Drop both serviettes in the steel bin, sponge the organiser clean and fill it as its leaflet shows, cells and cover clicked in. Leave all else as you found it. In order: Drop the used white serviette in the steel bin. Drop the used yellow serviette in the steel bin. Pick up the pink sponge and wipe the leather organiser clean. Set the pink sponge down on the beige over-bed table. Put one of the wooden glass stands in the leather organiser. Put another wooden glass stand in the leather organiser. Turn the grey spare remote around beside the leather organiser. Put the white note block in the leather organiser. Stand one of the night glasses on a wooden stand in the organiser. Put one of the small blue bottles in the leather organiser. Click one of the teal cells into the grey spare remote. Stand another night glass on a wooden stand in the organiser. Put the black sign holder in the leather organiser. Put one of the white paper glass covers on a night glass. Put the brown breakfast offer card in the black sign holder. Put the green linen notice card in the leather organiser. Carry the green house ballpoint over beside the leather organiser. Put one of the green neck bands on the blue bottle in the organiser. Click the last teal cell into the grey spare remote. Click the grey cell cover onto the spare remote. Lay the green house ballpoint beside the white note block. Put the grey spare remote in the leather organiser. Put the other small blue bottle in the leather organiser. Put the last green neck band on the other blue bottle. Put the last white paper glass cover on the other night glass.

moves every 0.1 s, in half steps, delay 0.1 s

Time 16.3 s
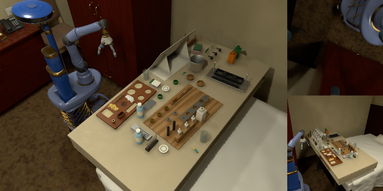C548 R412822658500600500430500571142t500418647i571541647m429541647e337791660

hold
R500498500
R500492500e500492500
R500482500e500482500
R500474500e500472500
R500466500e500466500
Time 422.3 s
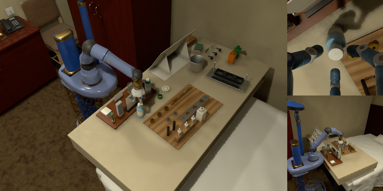C548 R476831525500600500598500480044t500470647i526515647m474515646e407733555

R499520498
R500508500
hold
hold
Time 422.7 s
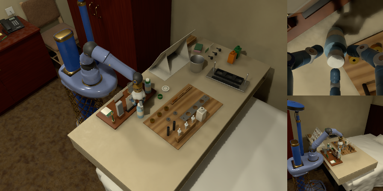C548 R476835525500600500598500480044t500470647i526515647m474515646e409735553

hold
Rt500506500i496497500m504498500
hold
Rt500506500i496497500m504498500
Rt500506500i495498500m504497500
Rt500506500i495498500m504498500
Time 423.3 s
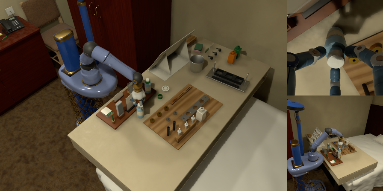C548 R475835525500600500598500480035t500476647i522512647m477514646e409735553

Rt500506500i495498500m504498500
Rt500503500i495497500m504498500
Rt500500499i500499499m504497500
Rt500506497i494496497m504497498
Rt500514494i484491492m514492493
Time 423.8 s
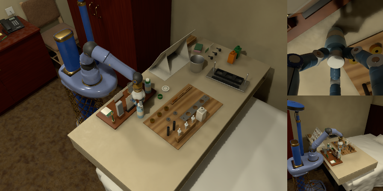C548 R475835525500600500598500480026t500480647i519511647m482511647e409735553

Rt500521490i475486486m522488487
Rt500517492i480488489m517490490
Rm518489490
Rt500515493
hold
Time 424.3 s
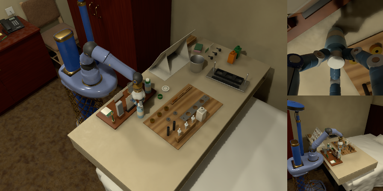C548 R476835525500600500598500480023t500482646i517511646m482510646e409735553

hold
R500494500
R501486502
R511478506500504500500
R523472514500510500500i482487489m518490490
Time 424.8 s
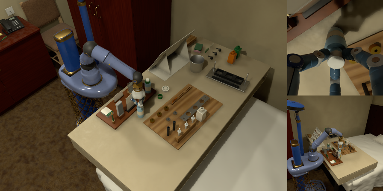C548 R476833526500600500598500479023t500482646i517511646m482510646e409734553

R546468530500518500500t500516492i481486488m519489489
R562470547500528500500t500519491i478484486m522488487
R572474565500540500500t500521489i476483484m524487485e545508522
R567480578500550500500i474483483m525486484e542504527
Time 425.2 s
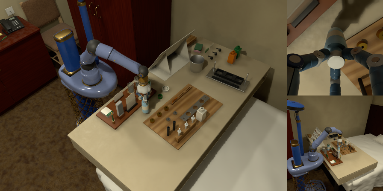C548 R487827533500600500593500463023t500482646i517511646m483511646e414734557

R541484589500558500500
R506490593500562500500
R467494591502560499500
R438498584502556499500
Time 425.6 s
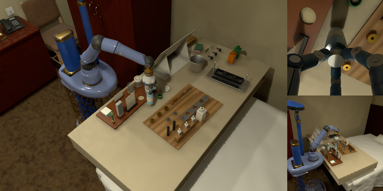C548 R493824552500600500569500428003t500491643i508504642m492506642e419732565

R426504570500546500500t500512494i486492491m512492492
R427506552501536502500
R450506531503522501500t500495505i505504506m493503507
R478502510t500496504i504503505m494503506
